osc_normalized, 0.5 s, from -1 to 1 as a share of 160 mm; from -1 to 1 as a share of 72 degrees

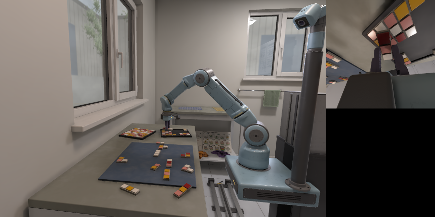R 560 -260 65, -1 0 -100, -27 -96 0, 23. Base. Camera 413 978 386, 14 -98 -15, -99 -14 1

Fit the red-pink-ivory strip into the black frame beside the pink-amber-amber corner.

[0.099, -0.680, -0.021, -0.001, -0.001, 0.303, 0.51, 0.000, 0.000, 0.000]
